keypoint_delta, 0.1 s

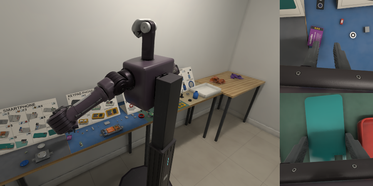R 253 850 1642, -24 91 35, 83 0 55, 72. L -495 792 895, -17 91 39, 92 0 40, 27. Base. Camera 1667, 1 45 89, 100 -2 0

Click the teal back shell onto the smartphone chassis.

R499500500505501502497501496 L500500500
